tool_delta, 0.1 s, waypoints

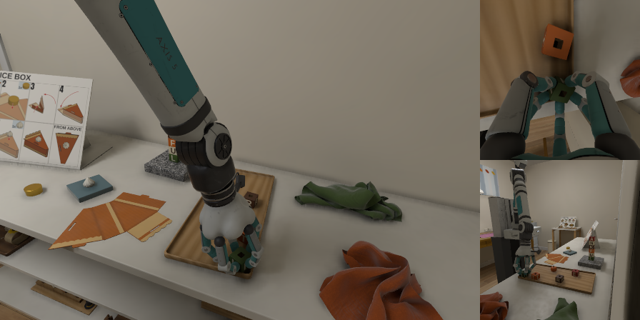R 27 400 357, 28 96 0, 31 -9 -95, 32, tips 0 -23 146, 25 -7 146, 14 22 146, -14 18 144, -26 -8 147. Base. Camera 431, 3 45 89, 100 -7 0

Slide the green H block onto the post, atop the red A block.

R500500499500500500485t500504498i492501497m497490496r500501500l511503495 B500501500
